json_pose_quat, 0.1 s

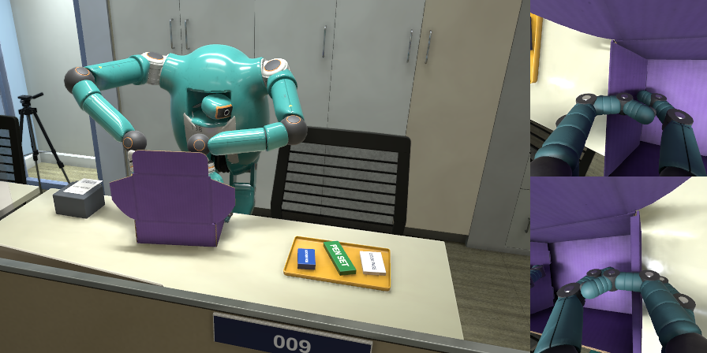R 550 -82 58, 32 27 -91, 10 -96 -25, 3, tips 0 -12 142, 12 -23 96, -12 40 145. L 533 126 58, 29 30 -91, 10 -95 -28, 20, tips 0 35 146, 12 21 94, -12 -24 148. Base. Camera 1747 442 762, -90 -13 -41, -15 99 2
{"right": {"position": [0.550, -0.082, 0.058], "rotation": [0.133, -0.976, -0.028, -0.169], "gripper": 0.003, "thumb": [0.000, -0.012, 0.142], "index": [0.012, -0.023, 0.096], "middle": [-0.012, 0.040, 0.145]}, "left": {"position": [0.533, 0.126, 0.058], "rotation": [0.148, -0.977, -0.027, -0.153], "gripper": 0.020, "thumb": [0.000, 0.035, 0.146], "index": [0.012, 0.021, 0.094], "middle": [-0.012, -0.024, 0.148]}, "base": [0.000, 0.000, 0.000]}

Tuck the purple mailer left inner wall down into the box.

{"right": {"position": [0.549, -0.082, 0.041], "rotation": [0.143, -0.977, -0.027, -0.158], "index": [0.012, -0.020, 0.104], "middle": [-0.012, 0.036, 0.145]}, "left": {"position": [0.535, 0.127, 0.052], "rotation": [0.146, -0.978, -0.027, -0.149], "gripper": 0.010, "thumb": [0.000, 0.034, 0.145], "index": [0.012, 0.020, 0.094], "middle": [-0.012, -0.004, 0.141]}}
